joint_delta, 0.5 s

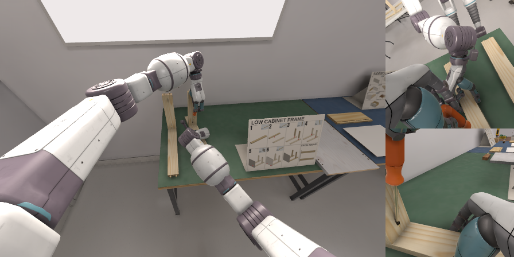R joints 34 5 -39 86 -26 -84 116, 752 -13 820, 50 21 -84, 38 -93 -1, 34, tips 22 20 153, 22 94 154, 9 55 79. L joints 89 11 -78 49 -83 97 61, 805 10 1026, 26 4 -96, 88 41 26, 11, tips 21 -44 152, 36 -77 155, 8 -75 154. Torso joints 556. Base. Head 2 46. Camera 125 4 1537, 70 3 -72, 4 -100 0

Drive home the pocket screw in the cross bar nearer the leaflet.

R500500499498499501501485t501529494i504471493m500499501 L498501501501500498499507t499505500i499495499m500494500 B500500500
